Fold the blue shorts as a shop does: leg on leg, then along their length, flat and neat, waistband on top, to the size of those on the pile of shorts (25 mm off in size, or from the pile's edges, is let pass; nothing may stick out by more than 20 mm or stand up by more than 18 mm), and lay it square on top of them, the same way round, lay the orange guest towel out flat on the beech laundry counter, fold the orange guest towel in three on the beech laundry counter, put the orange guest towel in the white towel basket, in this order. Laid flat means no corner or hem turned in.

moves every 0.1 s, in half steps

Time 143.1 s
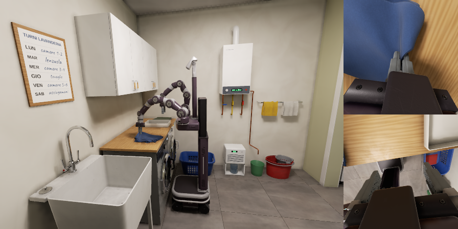C511 R470594751500600500516500599094e527499733 L404638673494598483401496516007e459539662

hold
hold
hold
hold
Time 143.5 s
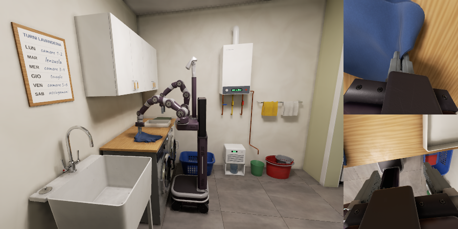C511 R470593751500600500516500599094e526499734 L404638673494598484401497516007e458539663

hold
hold
hold
hold
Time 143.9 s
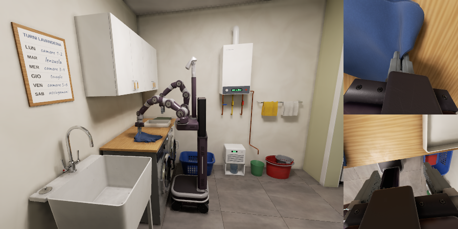C511 R469593752500600500516500599094e526499734 L403638674494598483401497516007e458539663

hold
hold
R491502492500488503500 L499508501500504500500
R482506484500476508500e494496497 L497516500500508500500
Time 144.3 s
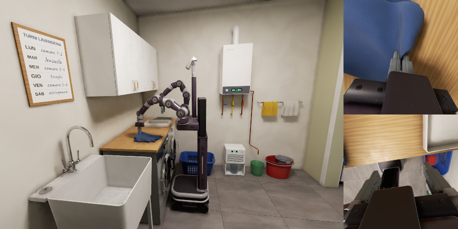C511 R468594751499600500513500599094e526499734 L403639674494598483402497517007e458540663

R476510479501472511500 L497524500500510500500
R474510475501472511500 L496528502500510500500
R470512473502472510500 L495530503500510500500
R467512471502472510500 L493526502501510501500
